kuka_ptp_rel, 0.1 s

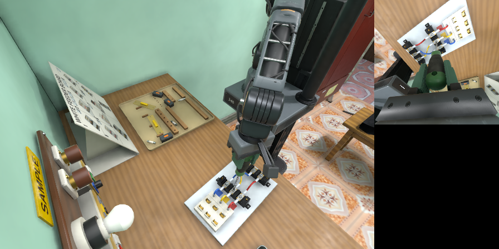R joints -33 28 89 0 62 -42, 478 273 1011, 2 1 -100, 97 -25 1, 31. Torso joints 498. Base. Camera 796 447 1484, -41 -56 -72, -81 58 0

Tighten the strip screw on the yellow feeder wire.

PTP_REL {A1 -0.23, A2 -0.14, A3 0.22, A4 -0.43, A5 -0.20, A6 12.74}
GRIP(21.7)
